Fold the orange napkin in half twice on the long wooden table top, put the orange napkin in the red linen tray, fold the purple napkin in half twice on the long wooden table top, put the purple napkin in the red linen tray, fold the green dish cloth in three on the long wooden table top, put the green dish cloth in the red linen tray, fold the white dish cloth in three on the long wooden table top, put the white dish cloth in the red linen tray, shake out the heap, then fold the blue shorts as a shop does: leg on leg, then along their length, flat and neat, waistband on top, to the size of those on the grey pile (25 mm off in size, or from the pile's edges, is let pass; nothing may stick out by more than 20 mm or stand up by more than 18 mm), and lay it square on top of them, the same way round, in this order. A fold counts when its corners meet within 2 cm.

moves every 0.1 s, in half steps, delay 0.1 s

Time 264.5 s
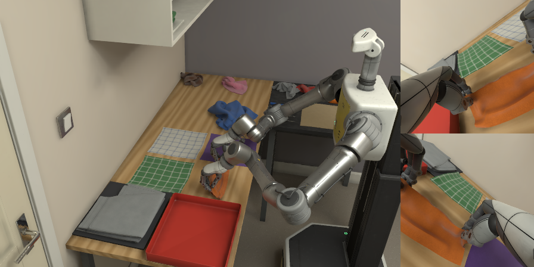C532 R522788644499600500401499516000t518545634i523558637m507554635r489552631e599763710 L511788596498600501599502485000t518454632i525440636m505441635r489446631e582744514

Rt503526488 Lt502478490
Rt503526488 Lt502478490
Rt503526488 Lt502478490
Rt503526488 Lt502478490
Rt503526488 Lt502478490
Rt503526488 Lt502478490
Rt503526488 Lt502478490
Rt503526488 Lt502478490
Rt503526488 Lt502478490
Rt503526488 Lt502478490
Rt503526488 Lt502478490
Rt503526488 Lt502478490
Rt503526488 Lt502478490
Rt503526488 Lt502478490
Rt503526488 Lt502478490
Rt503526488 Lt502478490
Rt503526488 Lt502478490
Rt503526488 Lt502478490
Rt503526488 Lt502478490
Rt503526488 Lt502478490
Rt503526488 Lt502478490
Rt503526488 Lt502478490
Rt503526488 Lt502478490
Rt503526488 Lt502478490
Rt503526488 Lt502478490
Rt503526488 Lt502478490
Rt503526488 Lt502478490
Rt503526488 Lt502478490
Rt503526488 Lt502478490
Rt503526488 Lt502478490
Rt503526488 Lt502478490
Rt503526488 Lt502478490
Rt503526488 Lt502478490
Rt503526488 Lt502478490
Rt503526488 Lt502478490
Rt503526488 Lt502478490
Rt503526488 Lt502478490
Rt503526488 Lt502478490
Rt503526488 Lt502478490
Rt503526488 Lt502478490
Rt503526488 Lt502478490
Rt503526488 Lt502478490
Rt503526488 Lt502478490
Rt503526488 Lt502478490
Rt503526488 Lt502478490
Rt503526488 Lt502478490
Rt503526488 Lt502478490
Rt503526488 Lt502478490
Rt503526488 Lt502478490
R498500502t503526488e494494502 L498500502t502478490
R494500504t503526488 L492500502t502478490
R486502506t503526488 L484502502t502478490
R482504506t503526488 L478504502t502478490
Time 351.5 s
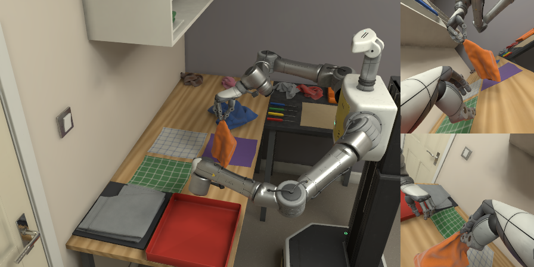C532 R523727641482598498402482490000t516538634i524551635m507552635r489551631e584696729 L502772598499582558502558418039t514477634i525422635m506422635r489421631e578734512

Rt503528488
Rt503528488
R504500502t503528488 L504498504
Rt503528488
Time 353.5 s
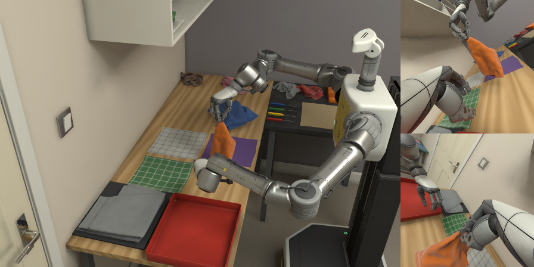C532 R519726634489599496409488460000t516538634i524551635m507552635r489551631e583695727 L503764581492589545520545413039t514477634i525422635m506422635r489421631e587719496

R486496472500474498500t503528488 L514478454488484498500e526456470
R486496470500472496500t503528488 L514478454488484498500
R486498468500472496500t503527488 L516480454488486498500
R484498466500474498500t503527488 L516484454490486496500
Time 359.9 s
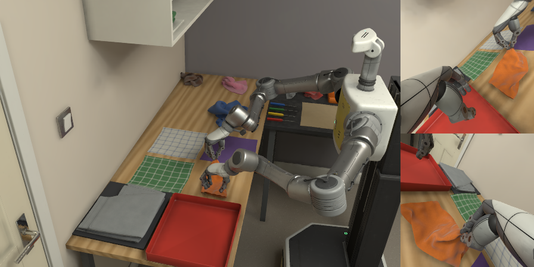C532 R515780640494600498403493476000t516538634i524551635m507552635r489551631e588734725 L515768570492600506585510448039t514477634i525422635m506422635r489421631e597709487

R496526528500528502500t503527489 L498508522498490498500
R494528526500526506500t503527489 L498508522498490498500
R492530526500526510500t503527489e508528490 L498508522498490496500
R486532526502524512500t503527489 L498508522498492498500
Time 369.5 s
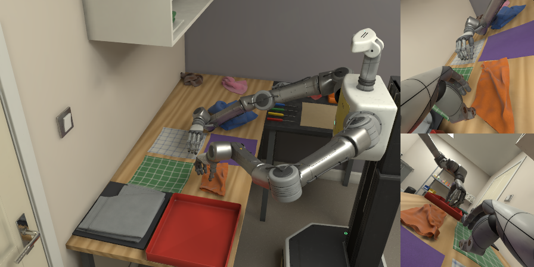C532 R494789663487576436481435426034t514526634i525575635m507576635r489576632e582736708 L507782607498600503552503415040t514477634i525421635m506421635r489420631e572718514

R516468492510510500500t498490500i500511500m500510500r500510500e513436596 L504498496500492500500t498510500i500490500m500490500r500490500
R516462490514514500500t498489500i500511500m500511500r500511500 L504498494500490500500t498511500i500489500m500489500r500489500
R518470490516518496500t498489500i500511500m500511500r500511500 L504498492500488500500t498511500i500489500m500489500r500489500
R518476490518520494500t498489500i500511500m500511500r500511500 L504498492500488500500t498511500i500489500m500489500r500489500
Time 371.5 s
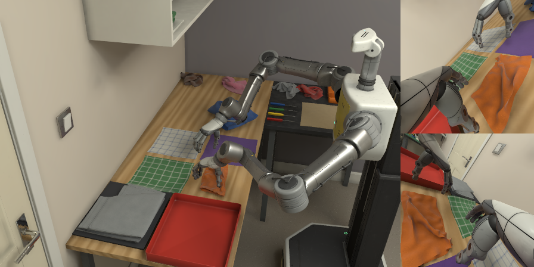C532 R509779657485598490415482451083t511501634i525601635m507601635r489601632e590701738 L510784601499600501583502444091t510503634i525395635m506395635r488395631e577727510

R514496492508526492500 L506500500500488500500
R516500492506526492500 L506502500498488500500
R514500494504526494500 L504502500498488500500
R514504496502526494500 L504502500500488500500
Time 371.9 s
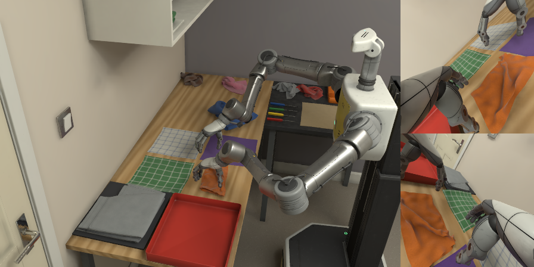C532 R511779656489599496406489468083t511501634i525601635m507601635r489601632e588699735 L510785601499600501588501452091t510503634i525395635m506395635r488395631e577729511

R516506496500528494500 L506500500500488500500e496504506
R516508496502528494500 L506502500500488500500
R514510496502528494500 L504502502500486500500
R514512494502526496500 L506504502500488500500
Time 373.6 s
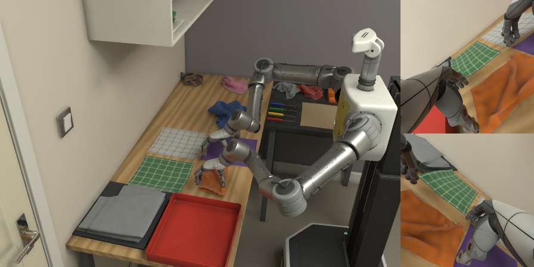C532 R518786653499600501402499517083t511501634i525601635m507601635r489601632e583713726 L512787601499600501596501472091t510503634i525395635m506395635r488395631e577734514

Re524604504 L502498502498498500500
Re528604498
Re528604486
Re530600480
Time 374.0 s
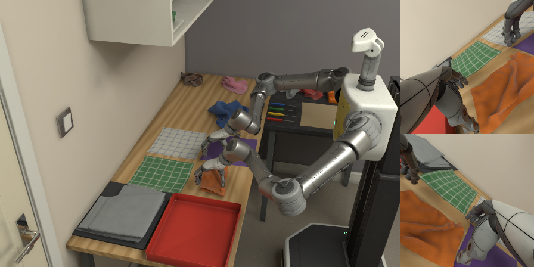C532 R518786653499600501402499517083t511501634i525601635m507601635r489601632e589734726 L512787602499600500596501473091t510503634i525395635m506395635r488395631e577734514

Re530592472
R502500502e520560478
hold
hold
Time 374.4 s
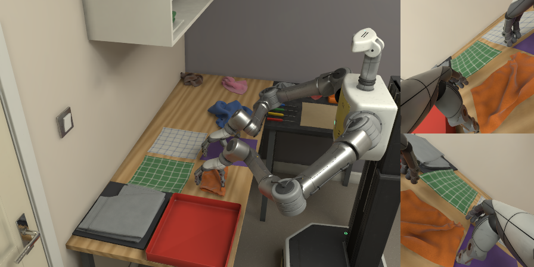C532 R518787653499600501402499517083t511501634i525601635m507601635r489601632e593746723 L512787601499600500596501473091t510503634i525395635m506395635r488395631e577734514

hold
R502504502 L502504502
R502510500 L502510502
R502518498 L504518504
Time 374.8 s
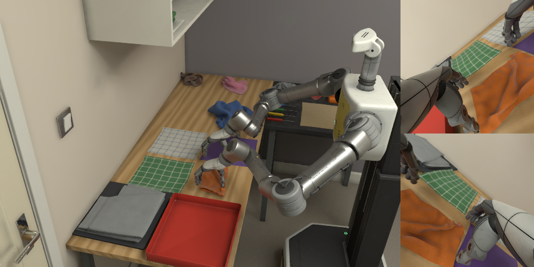C532 R518788653499600501402499517083t511501634i525601635m507601635r489601632e594747723 L512788602499600500596501473091t510503634i525395635m506395635r488395631e577735514

R504524498 L504524504
R506530500 L502528504
R506532500 L502530506
R504530500 L504528506
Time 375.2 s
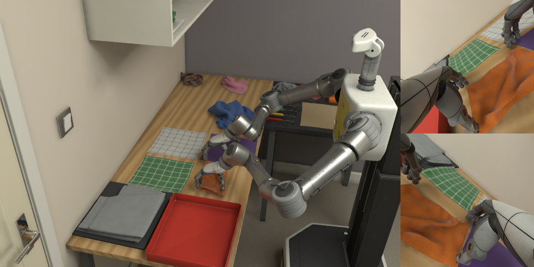C532 R519794653499600501402499517083t511501634i525601635m507601635r489601632e595750722 L512794603500600500596500473091t510503634i525395635m506395635r488395631e578739516

R506526500 L504526504
R506520500500500500500 L504520504
R506514500 L502514504
L500506502
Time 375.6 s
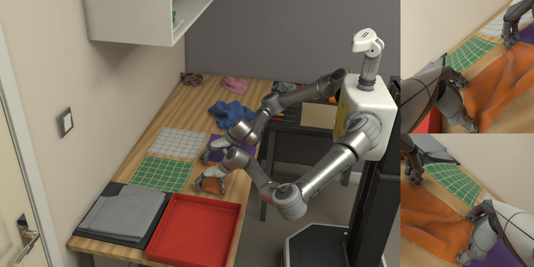C532 R519799653499600501402499517083t511502634i525601635m507601635r489601632e596752721 L512799603499600500596501473092t510503634i525395635m506395635r488395631e578742517

L502502500
hold
Rt500499500
Rt500497499i500502500m500502500r500503500 Lt500500499
R500504500t499493499i500506500m500506500r500506500 L500502496500498500500
R498504500t498488499i500508500m499511500r500509500 L500502492500494500500m500499500
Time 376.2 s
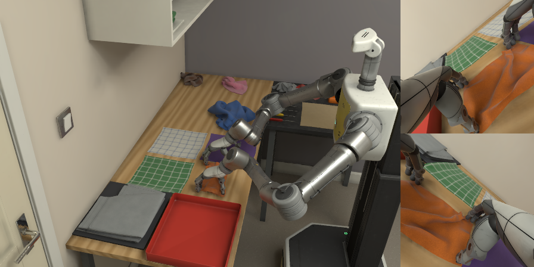C532 R519799653499600501402499517085t510501634i525602635m507602635r489603632e596753721 L512799603499600500596501473092t510503634i525395635m506395635r488395631e578742517

R498502498t498486497m499515500r500509500 L500502488500492500500t500499500
R498502498t498488497i500505500m500513500 L500502488500492500500
R500502498i500504500 L500502488500494500500e500496498
R498500498t500501501 L502502488500494500500
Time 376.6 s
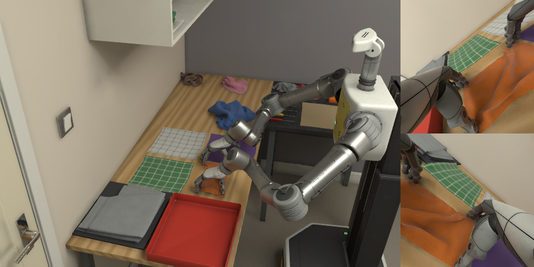C532 R519799652499600501402499518104t508485631i525611635m506617635r488612632e596753720 L512799601499600501598501478092t510503633i525395635m507394635r488395631e579742516

R498500496t501505502m500500501 L502502488500492500500t500500501
R498500496m500498500 L500502490500492500500m500501501
R498500498m500497500 L500502490500494500500
R498500498m500496500 L500502490500494500500m500501500
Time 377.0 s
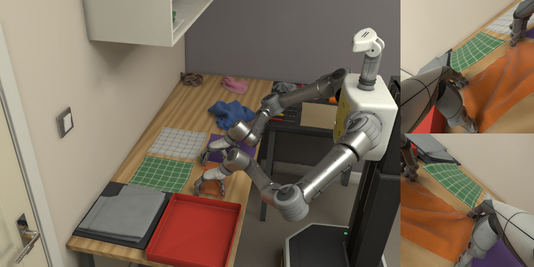C532 R518799652499600501402498518104t509489633i525612635m506618635r488613632e596752720 L511799599499600501598501483093t510503634i525395635m507394636r488395631e580742515

R498500496m501496500 L500502488498492500500t500499500
R498500496m501496500 L500502488498492500500t500497501i500502501r500503500
R498500498m501496501 L502502488500494500500t500492501i500505501m500502500r500506500
R498500498i500502499m500496501 L502502490500494500500t500489501i500507501m500503500
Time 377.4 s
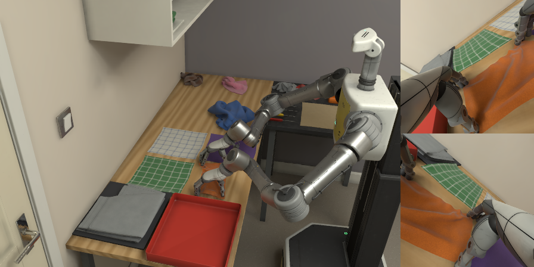C532 R517799651499600501402498518104t509489633i525611635m507615634r488613632e595752719 L511799597499600500599501488091t510503634i525396636m507395635r488396631e580742515

Lt500487501i500507500
Rm500497501 Lt500491500m500502500
Ri500503499 L500504498t500495500i500501500r500502500
Lt499498500m500501500r500503500
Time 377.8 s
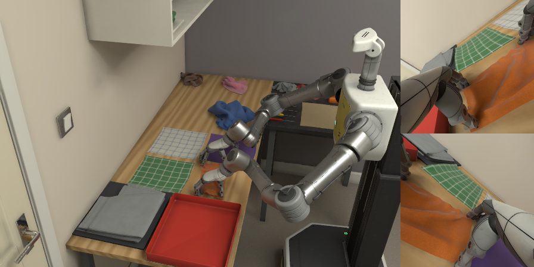C532 R517799650498600501402498517104t509490633i525610636m506613635r488613632e595752718 L511799596500600500599500490079t511495635i525403636m507398635r488401631e580742515

Lt499499500m500502500r500504500
Lt499500499i500499499m500501500
Rm501498501 Lt499500500r500501500
Lt499504500i500495500m500496500r500495500
Lt498510499i500490500m500491500r500487500
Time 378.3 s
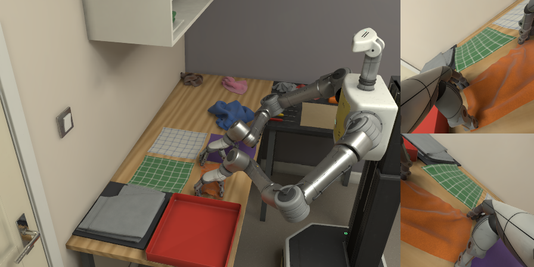C532 R517799650498600501402498517104t509489633i525611635m506613636r488613632e595752718 L511799596500600500599501490081t511497634i525401636m507399635r488403632e580742515

Lt498513499i500490500m500489500r500485500
L502502500t498512498i500493499m500490500r500488500
Lt499508498i500493498m500492500
Li500496499
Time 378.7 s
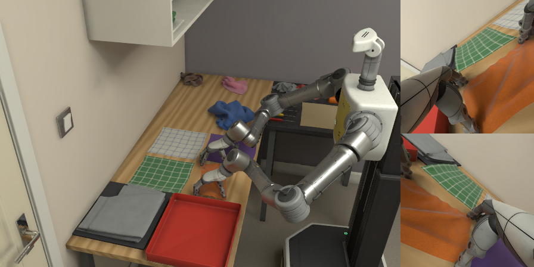C532 R517799650498600501402498518104t509489633i525611635m507612636r488613632e595752718 L511799596499600500599501490104t509511633i525389635m507387635r488387632e580742515

Li500498500m500497500
Rm500499500
Lt500498501
hold
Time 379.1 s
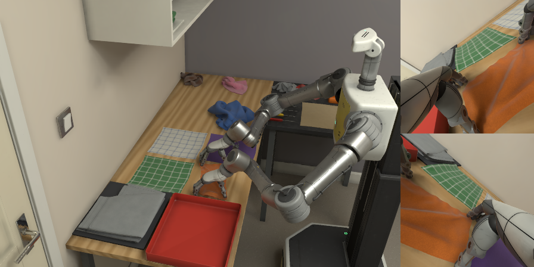C532 R517799650498600501402498517104t509489633i525611635m507613635r488613632e595752718 L511799596499600500599501490104t508513632i525387635m507385635r488386632e580742515

L500500500t500497501m499500500
hold
Lm500501500
L500500502t500498501
Lm500502500
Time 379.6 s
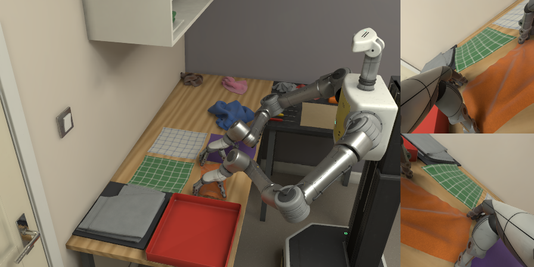C532 R517799650498600501402498517104t509489633i525611635m506613635r488613632e595752718 L511799596499600500599501490104t509511633i525387635m506385635r488386632e580742515

L500500502
Lt500498501m500502500
R502500502 L500498500
R502494502 L500494500
R502486502e492488502 L500486502t500498501
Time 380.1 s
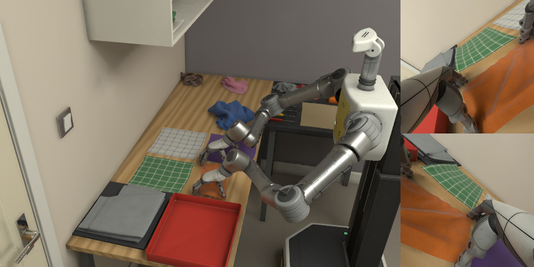C532 R517799650499600501402498517104t509490633i525611635m507612635r488613632e595752718 L510799596499600500599501490104t509510633i525387635m506387635r488386632e580742515

R502478500 L502476502
R504472500m500501500 L502470500t500501500
R502468500 L502468500
R502472502 L502472502
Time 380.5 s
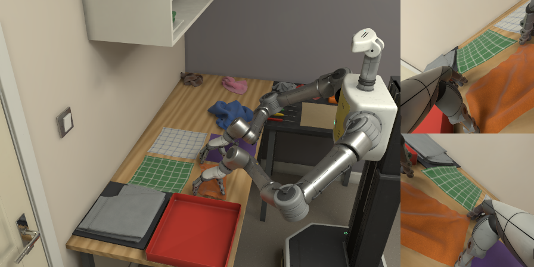C532 R517794650499600501402499517104t509490633i525611635m507612636r488613632e593749719 L510793596499600500599501490104t509510633i525387635m506388635r488386632e579740514

R502484502
L502494502
hold
R502498500
hold
Rt500503501i500501500 Li500501500m500501500r500501500
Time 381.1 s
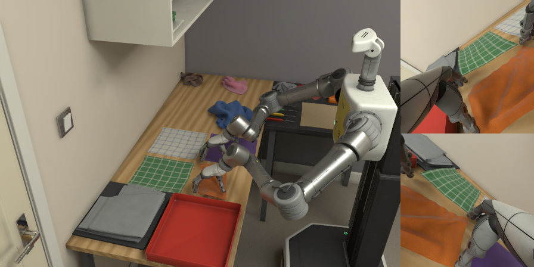C532 R517792650499600501402499517104t509490633i525611635m507612636r488613632e593749719 L510792596499600500599501490104t509510633i525387635m506388635r488386632e579739514

Rt501507501i500498500m500496500r500496500 L504498500t501497500i500504500m500505500r500505500
R504498500t501510501i500494500m500493500r500493500 Lt501493500i500507500m500508500r500508500
R508496498t502510500i500491500m500490500r500490500 L508496502t501491500i500509500m500510500r500510500
R510496496500498500500t502510500i500490500m500489500r500490500 L510496502500502500500t502490500i500510500m500511500r500510500
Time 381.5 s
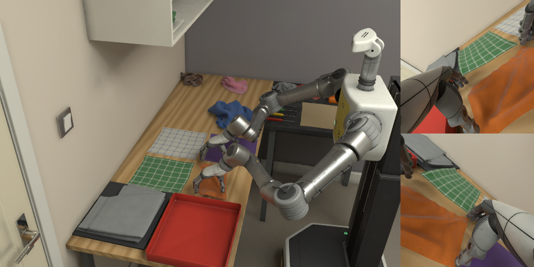C532 R517792650499600501402499517089t510500634i524604636m507605636r489605632e593749719 L511792596499600500599501490091t510503633i525395635m506396635r488395632e579739514

R512494496t502509500i500490500m500489500r500490500 L512494502500504500500t502490500i500510500m500511500r500510500
R512494496500498500500t502510500i500490500m500489500r500490500 L512494502500504500500t502490500i500510500m500511500r500510500
R512494496500498500500t502510500i500490500m500489500r500489500 L512494502500504500500t502489500i500510500m500511500r500511500
R512496496500498500500t502510500i500489500m500489500r500489500 L512496502500504500500t502489500i500511500m500511500r500511500e500492494
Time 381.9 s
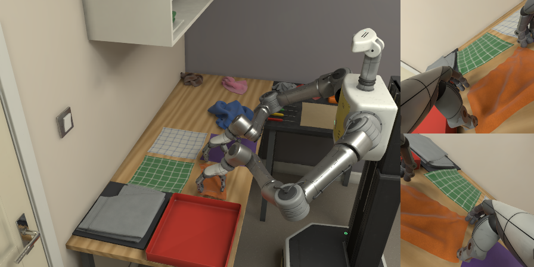C532 R519791649499600501401499516063t512512634i524591636m506591636r489592632e593749720 L513791596499600500599501487065t512490634i525409635m506410635r489408632e580738513

R512496496500498500500t502510500i500489500m500489500r500489500 L512496500500504500500t502489500i500511500m500511500r500511500
R512494496500496500500t501509500i500489500m500489500r500489500 L512494500t502490500i500511500m500511500r500511500
R512494496t501509500i500489500m500490500r500489500 L514494502500504500500t501491500i500511500m500511500r500511500
R514494496t501509500i500495500m500494500r500494499 L514494504t501492500i500506500m500505500r500506500
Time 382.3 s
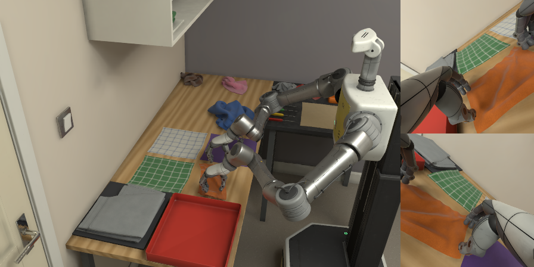C532 R521790648499600501401499514038t514523634i524577636m506577636r489578632e594749720 L515790596499600500599501484038t514477634i525423635m506424635r489422632e580737511

R514496496500498500500t500503500i500495500m500495500r500494500 L512496502500504500500t501493501i500504500m500504500r500505500
R512496494t500503500i500497500r500497500 L512496502500504500500t500499500i500503500
R512494494500498500500t500504499i500495499m500497499 L514494502500504500500t500498500
R512494496500498500500t500499500i500499500m500499500 L514494502500504500500t500496499i500503500m500502500
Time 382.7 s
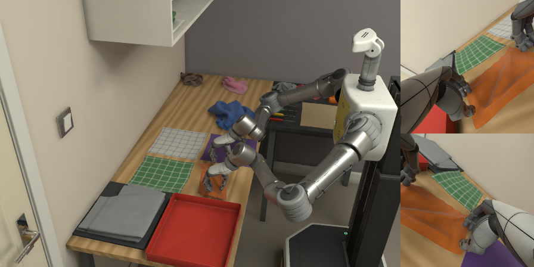C532 R524789646499600501401499513027t515529634i524572635m506572635r489573632e594750720 L518790596499600501598501482029t515472634i525428635m506428635r489427632e581737510

R512494496500498500500t500501500i500499500m500499500e498494504 L512494500t500501500i500499500m501500500
R512496496498496500500t500508498i500495499m500497499 L512496502500504500500t500499500i500500501
R512494496t500501500i501500500m500500499 L512494502t500493499i500505499m500502499
R512496496500498500500i500502500m500501500 L514494502500504500500t500501500i500501500m499500500
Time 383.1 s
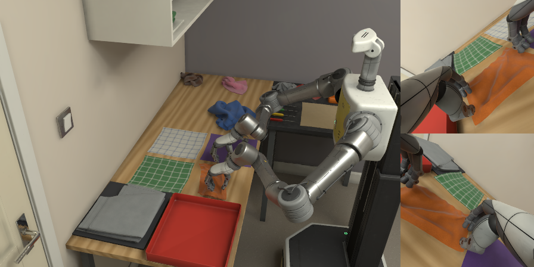C532 R526789645499600501401499511019t516534633i525568635m506570635r489573632e594749721 L520789596499600501598501479024t515469634i525429636m507428635r489427632e582736509

R512494496 L512494502t500501501
R512496496500498500500 L512496502500504500500m500499501
R510496496 L510496502
R508496498 L508496502
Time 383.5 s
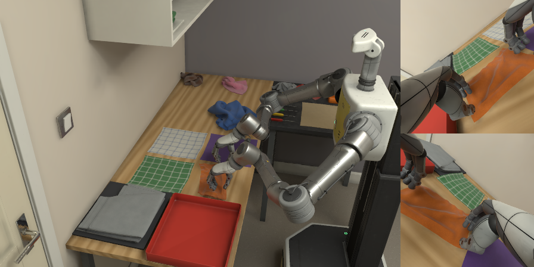C532 R528788644499600501400499509026t515530634i524572635m506572635r489573632e594749721 L522788597499600501597501477026t515470634i525429635m506428636r489427632e582736508

hold
hold
hold
R502498502500498500500
L502498502500502500500t500502500i500498500m500499500r500499500
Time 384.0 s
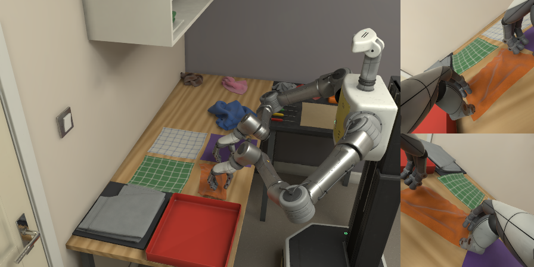C532 R528788644499600501400499509026t515530634i524572635m506572635r489573632e594749721 L522788597499600501597501477026t515470635i525429635m506428636r489427632e582736508

R504498502500500500500 L498496502500506500500t499505500i500495500m500495500r500496500
L492492504500512500500t499506500i500494500m500494500r500494500
R504498500 L486488508500518500500
R506498500 L482486510500524500500
